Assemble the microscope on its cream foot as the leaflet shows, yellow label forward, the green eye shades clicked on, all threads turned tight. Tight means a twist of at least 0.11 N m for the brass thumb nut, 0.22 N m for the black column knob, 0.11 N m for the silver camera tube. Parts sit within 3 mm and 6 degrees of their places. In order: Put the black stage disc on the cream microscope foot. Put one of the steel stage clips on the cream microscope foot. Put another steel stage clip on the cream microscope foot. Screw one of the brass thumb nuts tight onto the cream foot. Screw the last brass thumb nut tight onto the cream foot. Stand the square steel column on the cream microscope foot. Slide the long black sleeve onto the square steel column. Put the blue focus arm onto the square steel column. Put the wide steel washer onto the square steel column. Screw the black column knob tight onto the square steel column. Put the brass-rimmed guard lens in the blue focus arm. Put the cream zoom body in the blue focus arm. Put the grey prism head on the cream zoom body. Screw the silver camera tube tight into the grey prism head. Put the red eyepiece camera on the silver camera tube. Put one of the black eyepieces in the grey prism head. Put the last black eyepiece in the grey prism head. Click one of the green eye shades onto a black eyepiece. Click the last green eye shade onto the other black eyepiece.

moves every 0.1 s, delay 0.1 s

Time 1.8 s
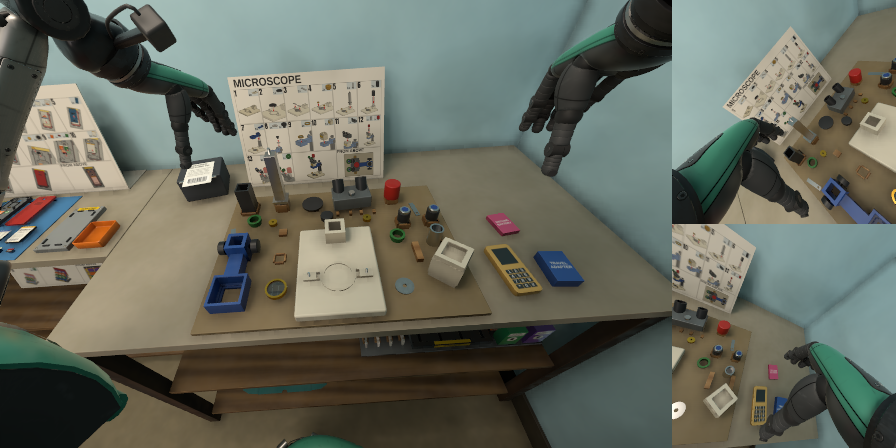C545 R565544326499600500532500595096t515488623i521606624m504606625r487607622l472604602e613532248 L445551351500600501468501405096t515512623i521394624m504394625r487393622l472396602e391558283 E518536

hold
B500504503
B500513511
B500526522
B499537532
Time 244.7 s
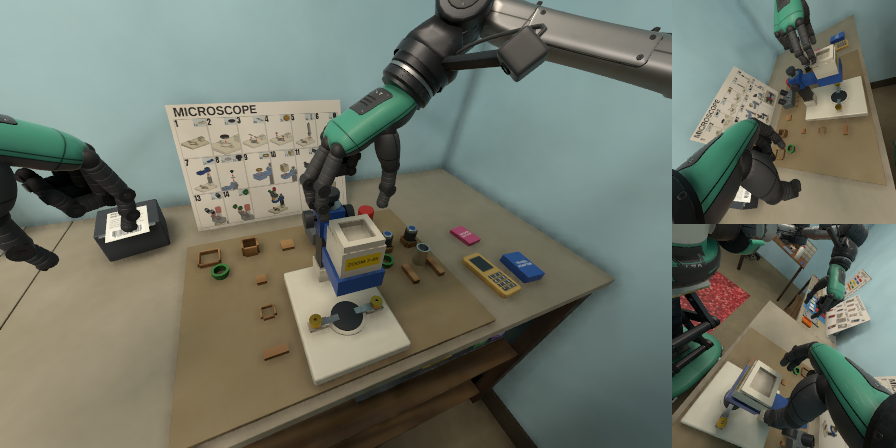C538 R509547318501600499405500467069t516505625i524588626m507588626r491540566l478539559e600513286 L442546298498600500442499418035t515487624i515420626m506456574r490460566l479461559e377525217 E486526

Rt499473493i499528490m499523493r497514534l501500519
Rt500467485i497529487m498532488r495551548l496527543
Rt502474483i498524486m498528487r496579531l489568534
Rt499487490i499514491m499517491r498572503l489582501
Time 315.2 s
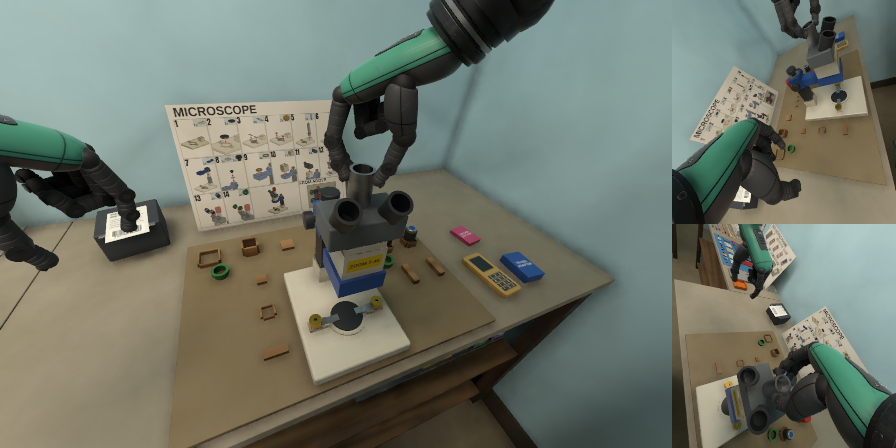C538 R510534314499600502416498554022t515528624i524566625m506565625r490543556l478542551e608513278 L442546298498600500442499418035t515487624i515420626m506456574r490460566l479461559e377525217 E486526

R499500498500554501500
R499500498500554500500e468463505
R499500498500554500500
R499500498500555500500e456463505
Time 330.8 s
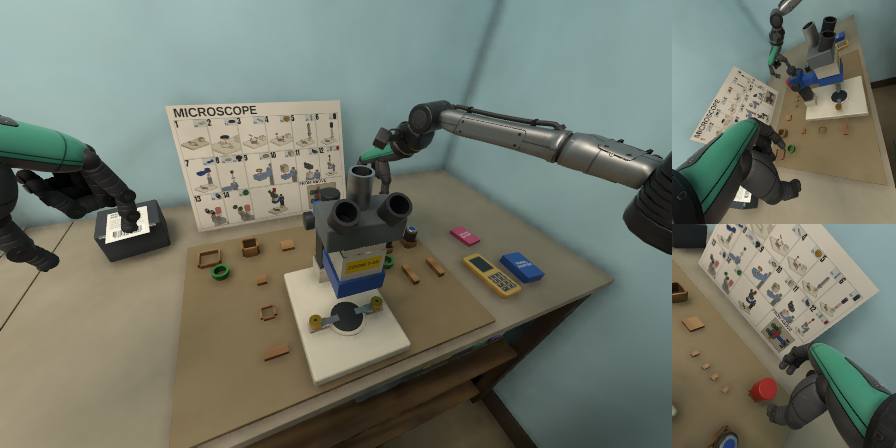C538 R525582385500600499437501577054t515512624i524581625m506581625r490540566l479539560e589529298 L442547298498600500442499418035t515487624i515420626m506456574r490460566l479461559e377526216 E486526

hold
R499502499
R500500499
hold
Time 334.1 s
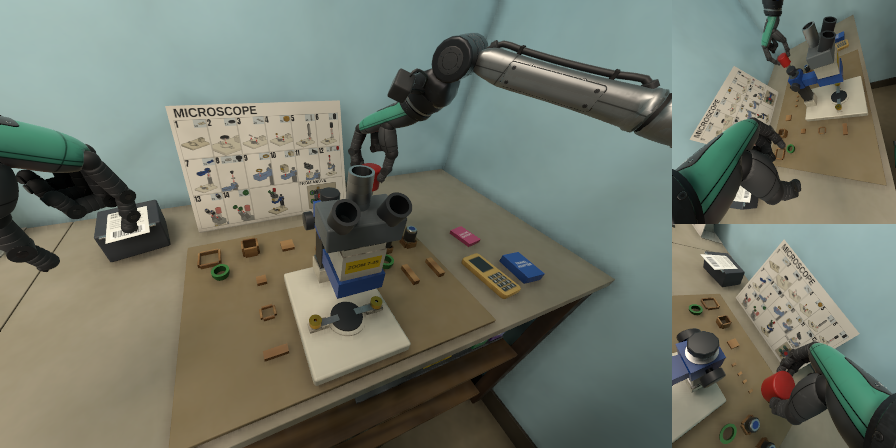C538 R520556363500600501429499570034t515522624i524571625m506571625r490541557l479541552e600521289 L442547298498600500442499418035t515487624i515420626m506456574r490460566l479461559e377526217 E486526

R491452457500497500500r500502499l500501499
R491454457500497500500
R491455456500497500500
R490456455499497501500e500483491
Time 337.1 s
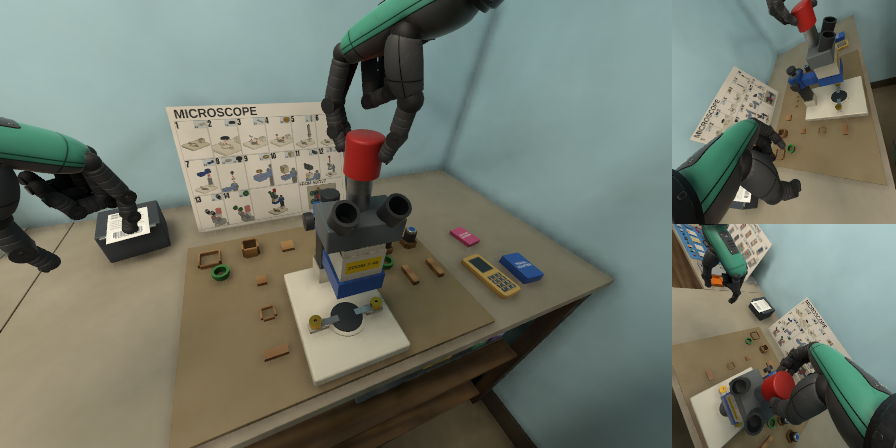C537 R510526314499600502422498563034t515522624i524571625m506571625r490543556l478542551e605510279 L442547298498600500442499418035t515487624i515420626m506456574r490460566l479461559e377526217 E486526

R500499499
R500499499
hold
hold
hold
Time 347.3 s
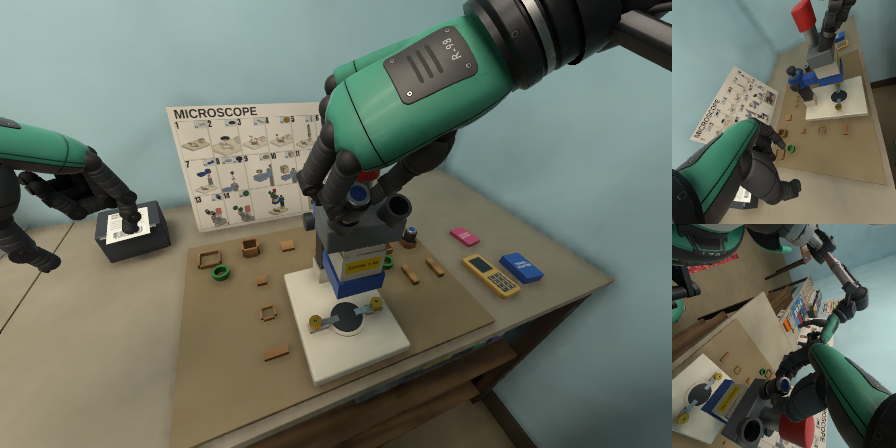C537 R507533298486586549407505465022t516527624i524564626m507565625r490543556l478542551e613518275 L442547298498600500442499418035t515487624i515420626m506456574r490460566l479461559e377526217 E486526

R499504502
R500504501
R500503500
hold
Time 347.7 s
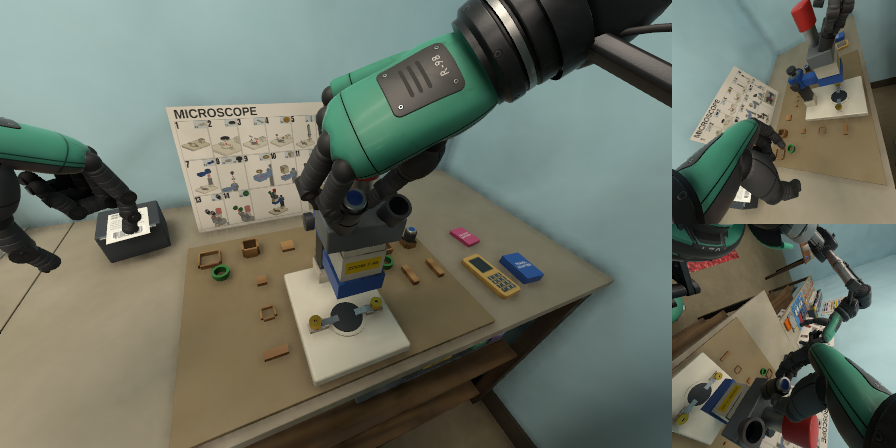C537 R506535300486586549407505465022t516527624i524564626m507565625r490543556l478542551e613519275 L442547298498600500442499418035t515487624i515420626m506456574r490460566l479461559e377526217 E486526

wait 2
Rt501509498i499495499m500496499
Rt500501500i500499500m500499500
Rt500499500i500501500m500501500
Rt500499500i500502500m500502500
Rt500499500i500502500m500502500
Rt500498500i500503500m500503500
R500499499t500495500i500506500m500506500r500499502l500499501
Rt500496500r500498506l501498505
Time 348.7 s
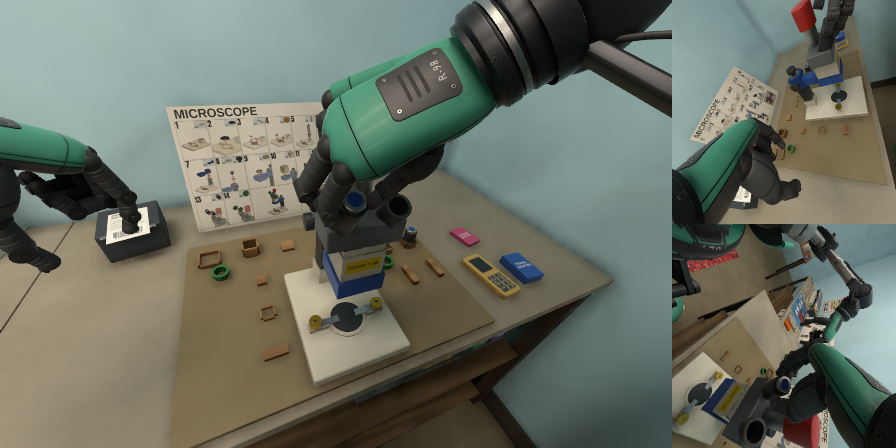C537 R506535300486586549407505465028t515524624i524568626m507568626r490543556l478542551e613519275 L442547298498600500442499418035t515487624i515420626m506456574r490460566l479461559e377526217 E486526

Rt500499500r500498504l500499504
Ri500501499r500497504l501499506
Rr500498504
Rl501499504
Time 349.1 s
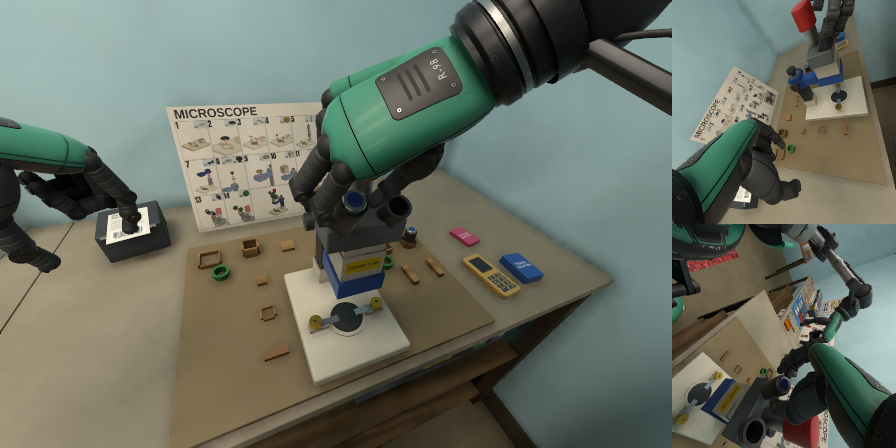C537 R506535300486586549407505465036t515521624i524573626m507573626r490540561l478540556e612519275 L442547298498600500442499418035t515487624i515420626m506456574r490460566l479461559e377526217 E486526

R501496496l500500502
R502490493r500500502
R503479491500501500500t500497500i500502500m500502499
R504467491500503502500r500501501
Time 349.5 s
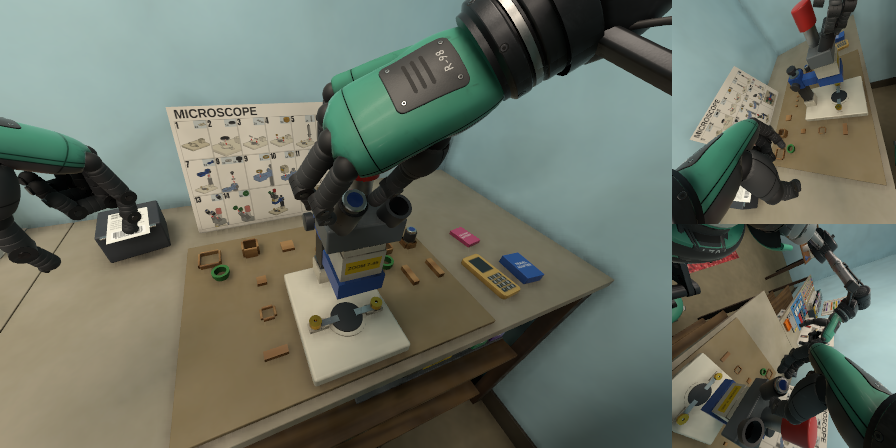C537 R506534299486586549407505465036t515522624i524573625m507573626r490539564l479539559e613518275 L442547298498600500442499418035t515487624i515420626m506456574r490460566l479461559e377526217 E486526

R508456497499506504500
R514449509497510506500e498488496
R522456524495513507500e501494495
R529475539494515507500e505504495
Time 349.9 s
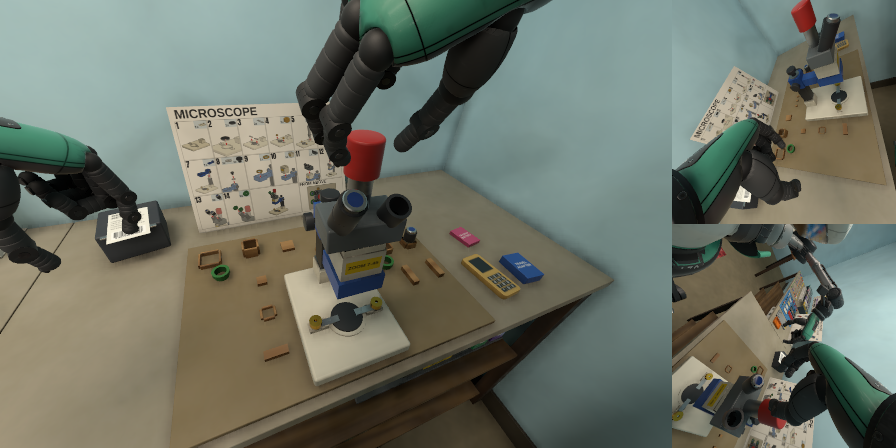C537 R510516299486586548404499473041t515519624i524575625m507575625r490540566l479539560e612514274 L442547298498600500442499418035t515487624i515420626m506456574r490460566l479461559e377526217 E486526

R533497548494516507500e509515495
R533515551494515506500e511519494
R530527549494515505500e511521494
R527533546493515505500e509518494
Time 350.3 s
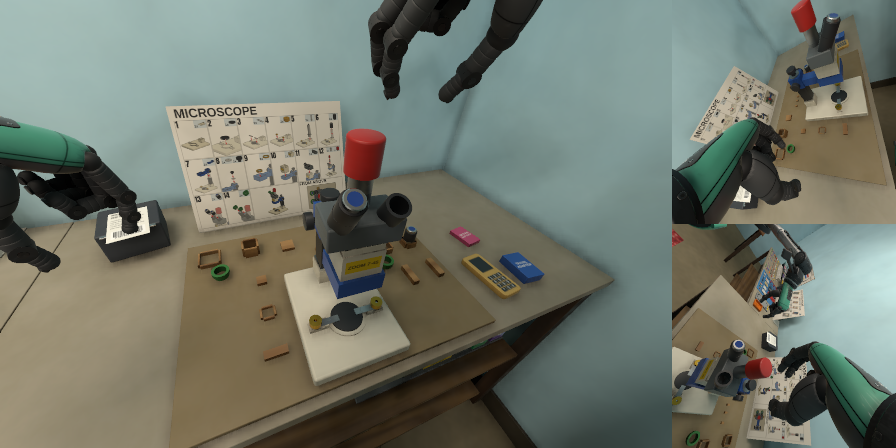C538 R523512317487589543401487495041t515519624i524575625m507575625r490540566l479539560e615519271 L442547298498600500442499418035t515487624i515420626m506456574r490460566l479461559e377526217 E486526

R526537544493515504500
R525540543493515504500
R524543542492515503500
R523544541492516503500
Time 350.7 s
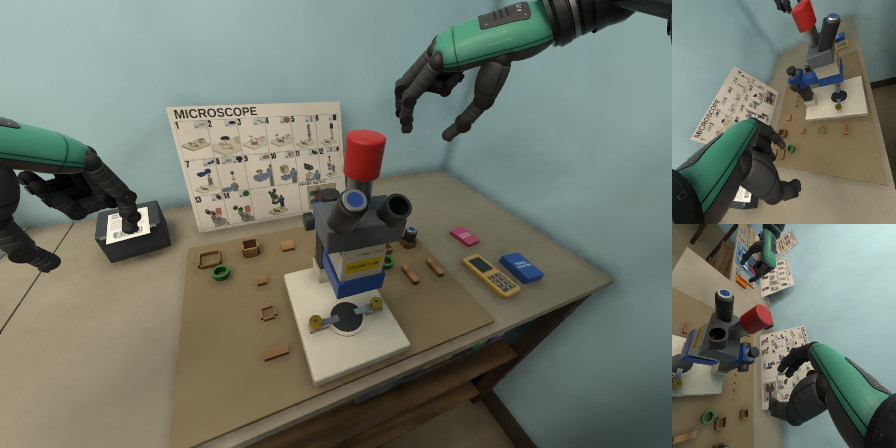C537 R534528336489593535403482518041t515519624i524575625m507575625r490540566l479539560e619526269 L442547298498600501442499418035t515487624i515420626m506456574r490460566l479461559e377526217 E486526

R521545539492516502500
R520547537491516502500
R519549535491515501500
R517552534491516500500e494502513
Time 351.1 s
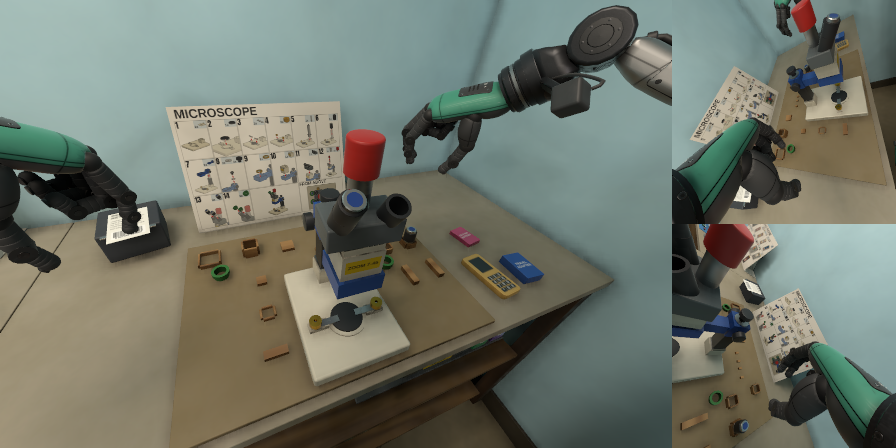C537 R542544351492596526410482539041t515519624i524575625m507575625r490540566l479539560e618530270 L442547298498600500442499418035t515487624i515420626m506456574r490460566l479461559e377526217 E486526

R515553531490516499500e490500515
R514554528490516499500e489502516
R511555522490515498500e488505517
R508552516492513498500e489506515
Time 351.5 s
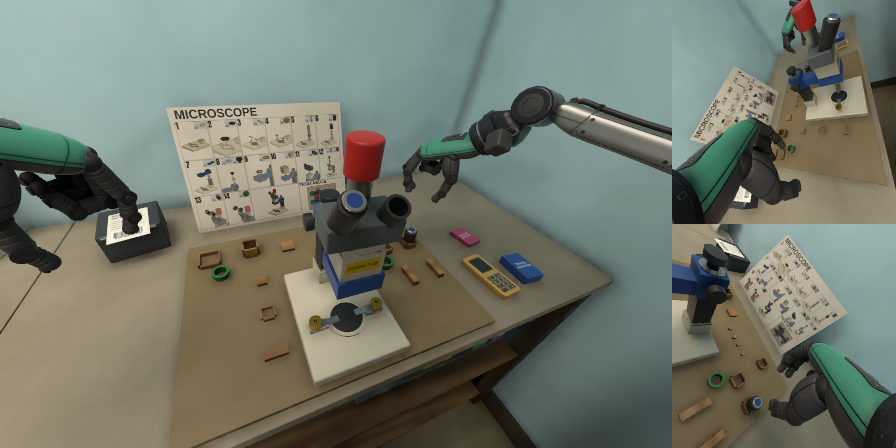C537 R550569367496599510423490563041t515519624i524575625m507575625r490540566l479539560e615531276 L442547298498600501442499418035t515487624i515420626m506456574r490460566l479461559e377526217 E486526

R504543510494510498500e490505513
R501529505497506499500
R500517501499502499500
hold
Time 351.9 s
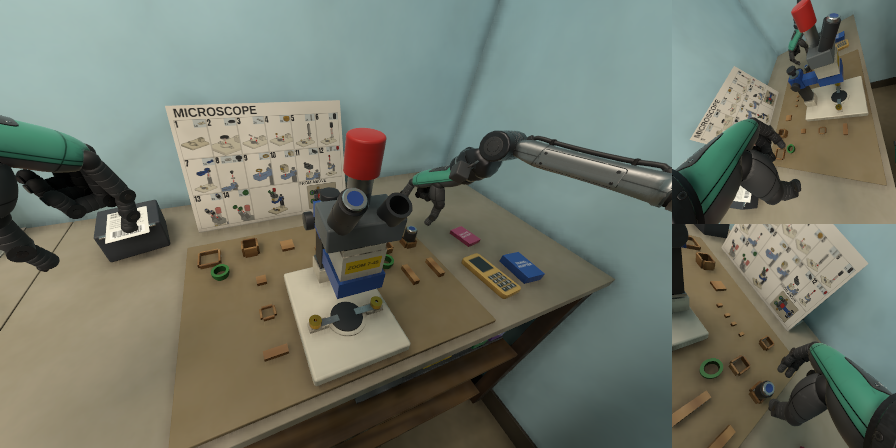C538 R553587371499600500433499575041t515519624i524575625m507575625r490540566l479539560e611533280 L442547298498600500442499418035t515487624i515420626m506456574r490460566l479461559e377526216 E486526

hold
hold
hold
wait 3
R499505499
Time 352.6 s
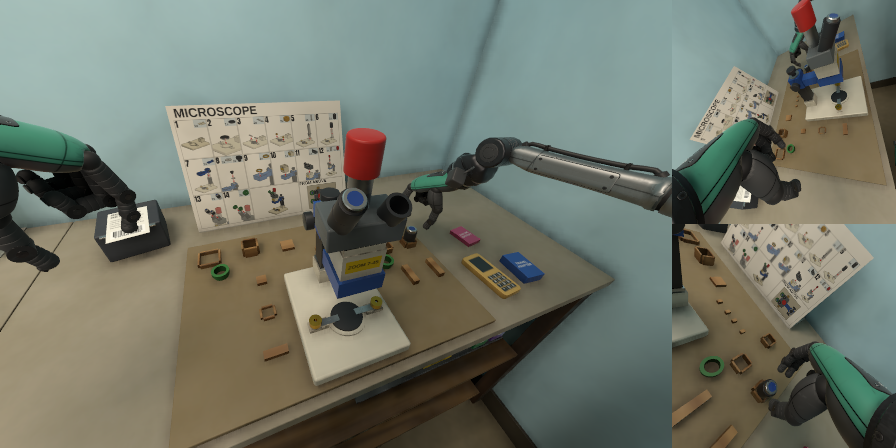C538 R553589372500600500434500575041t515519624i524575625m507575625r490540566l479539560e611534281 L442547298498600500442499418035t515487624i515420626m506456574r490460566l479461559e377526217 E486526

R499511499
R499517499
R499519499t500503500i500498500m500498500
R499517499t500505500i500496500m500496500
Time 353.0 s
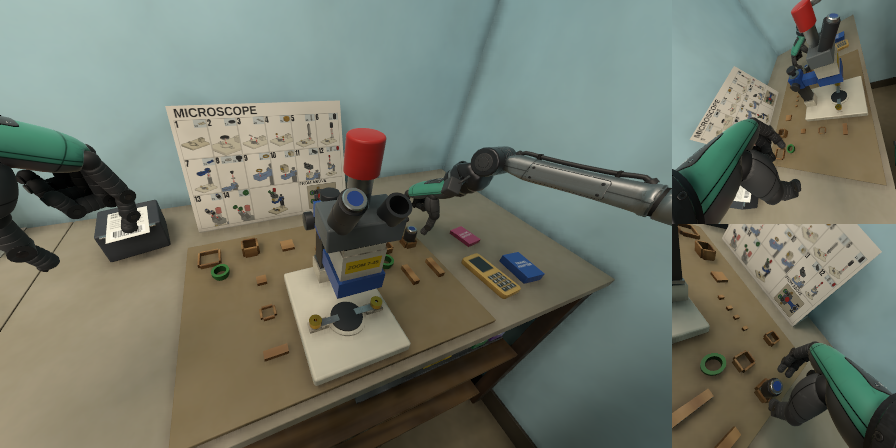C538 R552593372500600500434500575041t515519624i524575625m507575625r490540566l479539560e611535281 L442547298498600500442499418035t515487624i515420626m506456574r490460566l479461559e377526217 E486526

R500513499t500505500i500496500
R500506499t500504500i500496500m500496500
R500502499t500504500i500496500m500496500
Ri500496500m500496500
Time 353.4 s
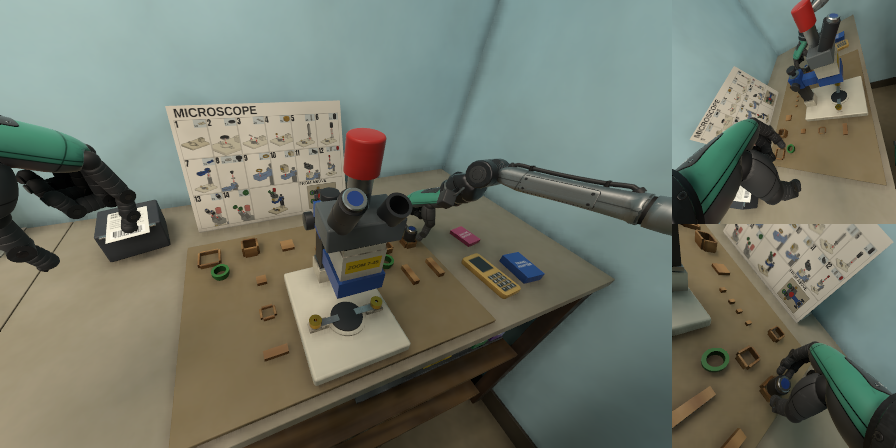C538 R552599372500600500434500575030t516525624i524569625m507570625r490540566l479539560e610536282 L442547298498600500442499418035t515487624i515420626m506456574r490460566l479461559e377526217 E486526

Rt499504500i500496500m500496500
Rt499499500i500496500m500496500
Rt500502500i499500500m500499500
Rt501510498i499498499m500498499r500500499l500500498
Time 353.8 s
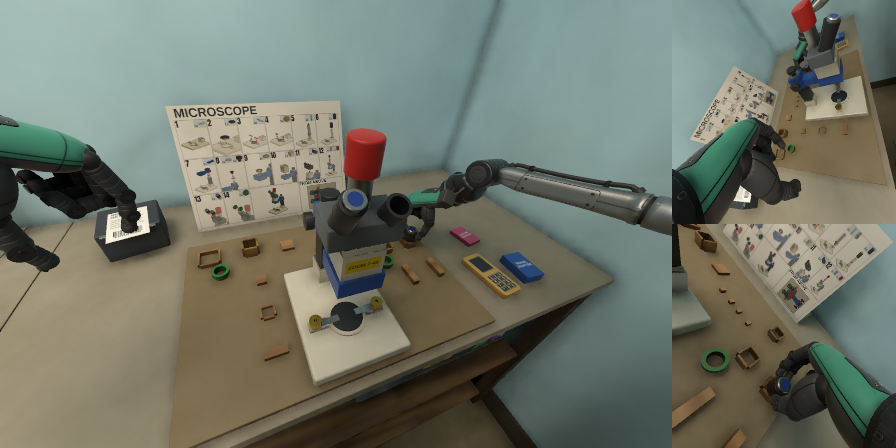C538 R552599372499600500434500575026t515525625i524566625m507566625r490540566l479539560e610536282 L442547298498600500442499418035t515487624i515420626m506456574r490460566l479461559e377526217 E486526

R500498499t502517496i499495499m499495498r500500497
R500492499t502517495i499493498m499493497l501500497
R500484499t501516495i499490498m500491497r500500497
R500472498502498501500i499490497m500491497r500500497l501501498
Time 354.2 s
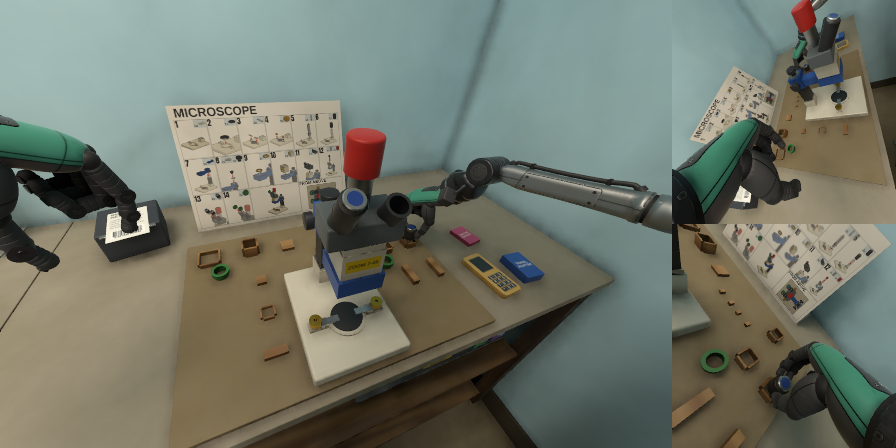C538 R552597372499600500434500575022t516529624i524567625m506567625r491540563l479539557e610536282 L442547298498600500442499418035t515487624i515420626m506456574r490460566l479461559e377526216 E486526

R500461497504494502500l500500498e505491493
R500449495508489502500r499500497l500500498e506490492
R499442492511485502500
R498440487512483501500t501517495r500501497l500501498
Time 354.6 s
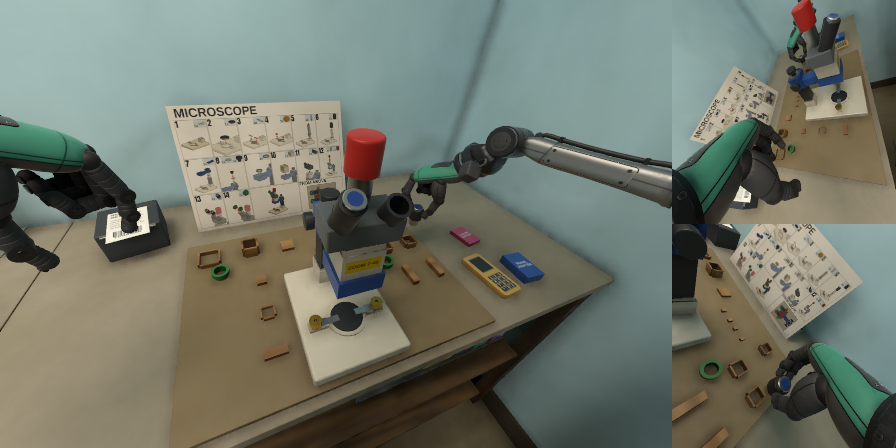C538 R552579371497600509426492566022t515528624i524565625m506566625r490540559l479540554e613533279 L442547298498600500442499418035t515487624i515420626m506456574r490460566l479461559e377526217 E486526

R497441484512482500500
R494441480512482500500
R491443476511482499500r499501499l500501498
R490447470511482498500
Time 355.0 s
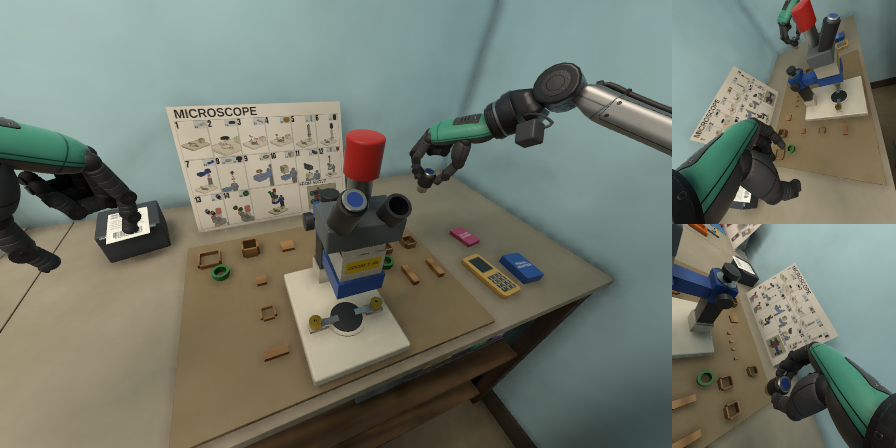C538 R550554365492596526412482543022t515528624i524565625m506566625r490541557l479541553e616531274 L442547298498600500442499418035t515487624i515420626m506456574r490460566l479461559e377526217 E486526

R487450465510482498500e503492492
R485455458509483497500r500501499e503491492
R482461453509483496500
R480469449508483495500
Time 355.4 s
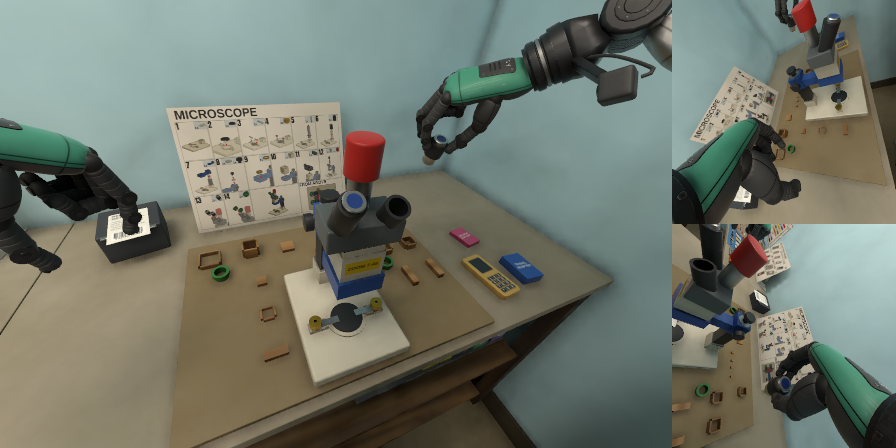C537 R544535350489592538403481516022t515528624i524565625m506566625r490542556l478541551e619529270 L442547298498600500442499418035t515487624i515420626m506456574r490460566l479461559e377526217 E486526

R479474447508483495500
R478481444507483494500
R477487443506484494500
R476493442506484493500
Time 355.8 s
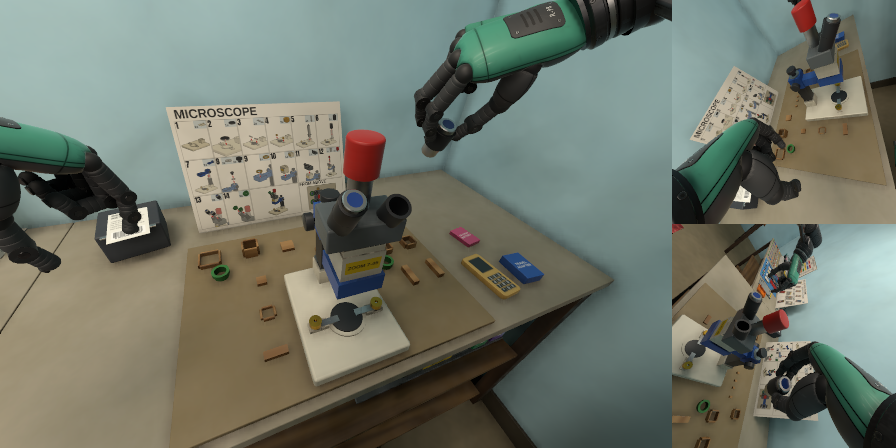C537 R535525328486588546401489490022t515528624i524565625m506566625r490542556l478541551e620528266 L442547298498600500442499418035t515487624i515420626m506456574r490460566l479461559e377526217 E486526

R475499443505484493500
R476506450504486494500
R479511460503489495500
R484514475501493496500e500497501
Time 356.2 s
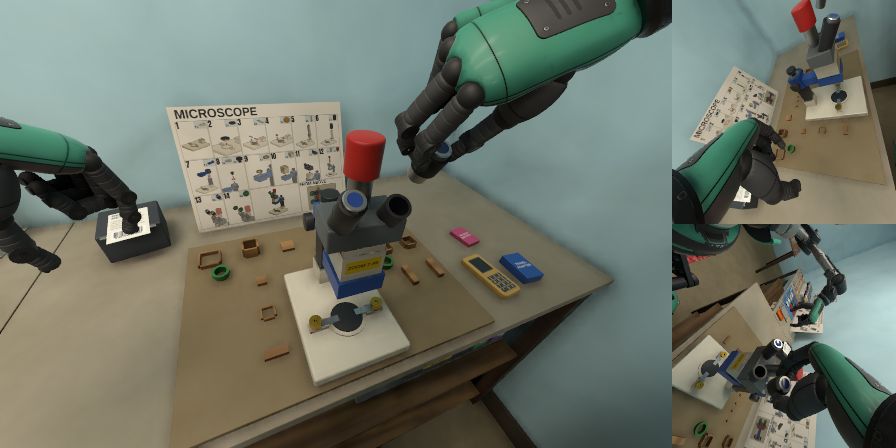C537 R525525306485585550405501470022t515528624i524565625m506566625r490542556l478541551e621527265 L442547298498600500442499418035t515487624i515420626m506456574r490460566l479461559e377526217 E486526

R490513488500496498500e499497501
R495508496
hold
hold
